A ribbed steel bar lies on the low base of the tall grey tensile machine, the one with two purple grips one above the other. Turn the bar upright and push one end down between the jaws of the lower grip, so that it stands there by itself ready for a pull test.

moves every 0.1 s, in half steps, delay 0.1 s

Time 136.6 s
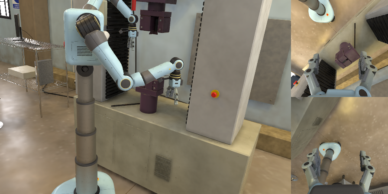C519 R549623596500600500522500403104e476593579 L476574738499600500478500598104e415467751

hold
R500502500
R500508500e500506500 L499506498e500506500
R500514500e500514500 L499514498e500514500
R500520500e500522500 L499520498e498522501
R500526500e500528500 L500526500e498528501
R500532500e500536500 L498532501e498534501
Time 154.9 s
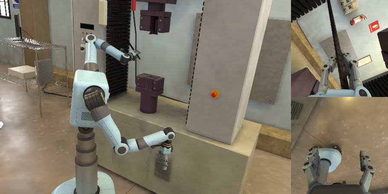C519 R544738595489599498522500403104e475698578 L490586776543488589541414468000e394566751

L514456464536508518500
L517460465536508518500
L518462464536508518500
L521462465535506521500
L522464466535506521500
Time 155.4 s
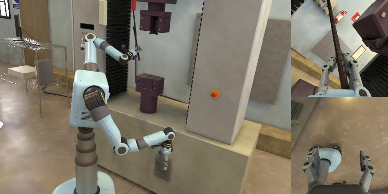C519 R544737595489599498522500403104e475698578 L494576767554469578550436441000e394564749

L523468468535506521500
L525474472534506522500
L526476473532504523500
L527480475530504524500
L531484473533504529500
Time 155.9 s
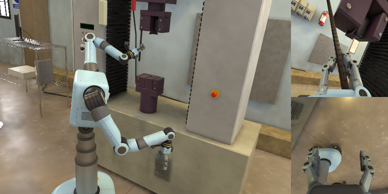C519 R544737595489599497522500403104e475698578 L500570760564461565556466424000e393562747

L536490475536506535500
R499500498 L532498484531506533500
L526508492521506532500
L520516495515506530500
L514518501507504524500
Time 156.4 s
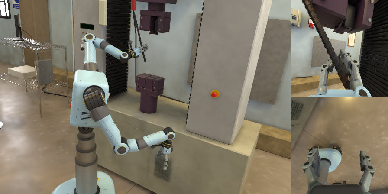C519 R544737595489599498522500403104e474698578 L508570757577466554557498418000e391567751

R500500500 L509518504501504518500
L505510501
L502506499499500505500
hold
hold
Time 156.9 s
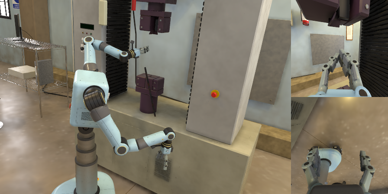C519 R544738595489599498522500403104e474698578 L510573757581473552555505417000e390570753

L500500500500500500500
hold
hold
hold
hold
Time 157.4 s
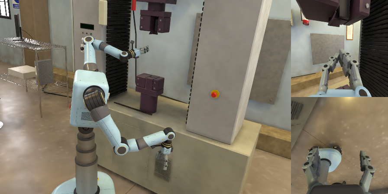C519 R544738595489599498522500403104e474698578 L510573757581473552555505417000e390570753

hold
L494512501490498503538
L489526504481494507500
L482540506473490509500
L481548507468488509500
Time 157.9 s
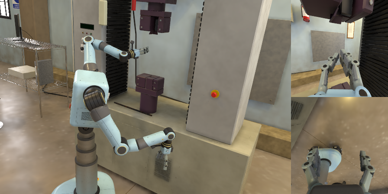C519 R544738595489599498522500403104e474698578 L509576758581479555557501418010e389569752

L479554508467488510500
L477556509465486511500
L474556508465484511500
L474556503465484511500
L473558502465484511500
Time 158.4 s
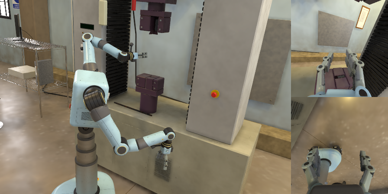C519 R544738595489599498522500403104e474698578 L503590760574504567567483427038e389562746

L471560503465484511500
L472560500467482510500
L473560497466482508500
R500500500 L474560494466480508500
L471562494466480508500
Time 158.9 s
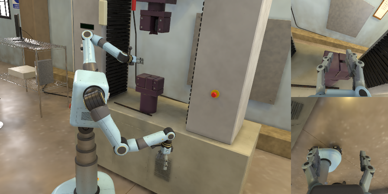C519 R544738595489599498522500403104e474698578 L496605760562531572578470446038e390557741

L472564491467480507500
L473566490467480507500
L474566487468478509500
L475568485468478509500
L474572483470478508500
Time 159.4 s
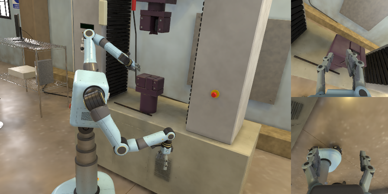C519 R544738595489599498522500403104e474698578 L489622758546556569588463471038e394554738

L473578486469476506500
L471582487470474508500
L472584484472472507500
L472588484474472508500
L473592486474472508500
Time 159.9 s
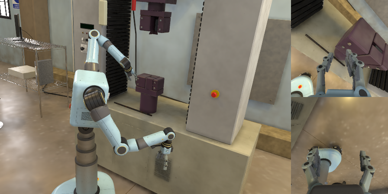C519 R544738595489599498522500403104e474698578 L482643753527575560594465502038e403556741

L472598488474472508500
L471604489475470505500
L470608492477468504500
L472608495478468501500
L478604501479468500500
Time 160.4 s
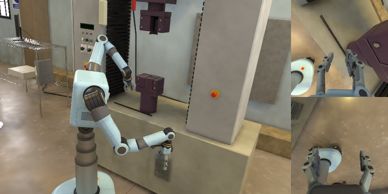C519 R544738595489599498522500403104e474698578 L475669750508588546590474534038e416567753

L482600508480468498500
L492592518480468493500
L500582528481468490500
L513564539482470485500
L525548543486474480500
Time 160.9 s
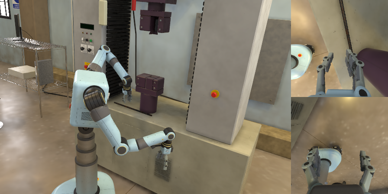C519 R544738595489599498522500403104e474698578 L471696755500596529573480565038e414595768

L533530545490478478500
L534518543492484479500
L532506535494488482500
L524502525496492486500
L515498514499496491500
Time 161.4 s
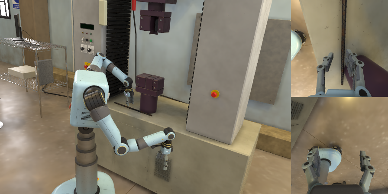C519 R544738595489599498522500403104e474698578 L479703766512597521558476578038e406607772

hold
hold
hold
hold
L502514499
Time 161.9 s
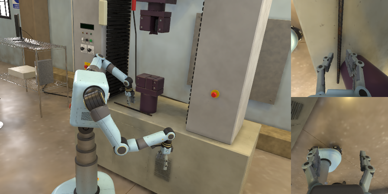C519 R544738595489599498522500403104e474698578 L480703767515597521556474579038e405608772

L502528499499500498500
L504536502
L505538504
L507538508
L508538507
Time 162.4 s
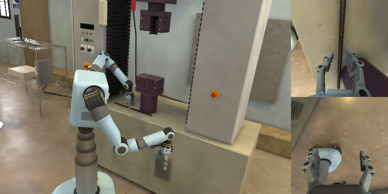C519 R544738595489599498522500403104e474698578 L481712767515597521556474579038e418600770

L505530509
L503522505
L503518505
L504518507502500499461
hold
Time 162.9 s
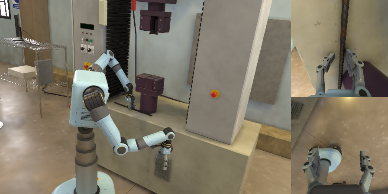C519 R544738594489599498522500403104e474698578 L482717768515597520556475579036e425598768

hold
hold
hold
L498502501
hold
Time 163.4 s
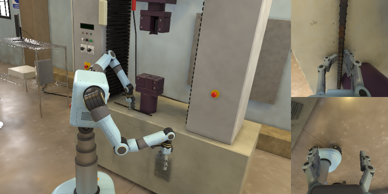C519 R544738595489599498522500403104e474698578 L483718769515597521556474579018e428598767

hold
L497496499
L497492499
L496488498
L498482497
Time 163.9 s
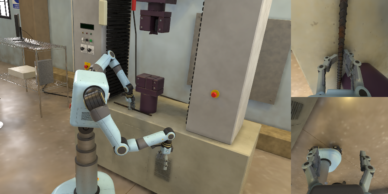C519 R544738595489599498522500403104e474698578 L482718769515597521556474579018e427599768

L497480495
L497480495
L498482497
L501488497
hold
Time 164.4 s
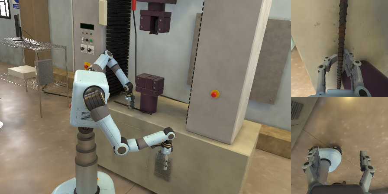C519 R544738595489599498522500403104e475698578 L482714768515597521556474579018e421599769

hold
L491496492495500503500
L483496482488500507500
L475498473484500512500
L474500467480500514500
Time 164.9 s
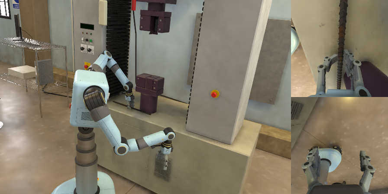C519 R544738595489599498522500403104e475698578 L479714765510598514557483580018e419600770

L473502465480500514500
L476504470482500513500
L481508479487500510500
L490510487492500507500
L496506493
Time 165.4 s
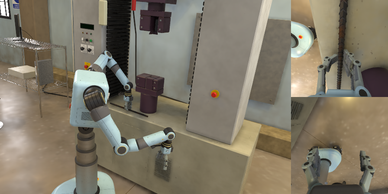C519 R544738595489599498522500403104e475698578 L473717759500600501558499581018e421600769

L498508497498500501517
hold
hold
hold
hold
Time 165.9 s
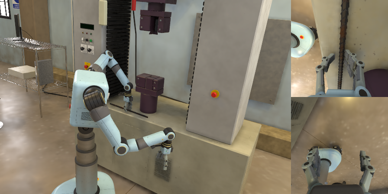C519 R544738595489599498522500403104e474698578 L473717758500600500558500581036e423599769

hold
hold
hold
L501498502
L502494503
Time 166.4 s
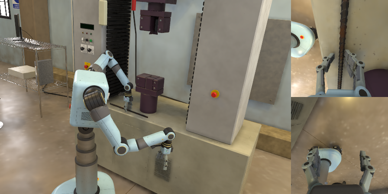C519 R544738595489599498522500403104e474698578 L473717758500600500558500581037e423599769

L503494505
L503496505
L502502503
L501508502
hold
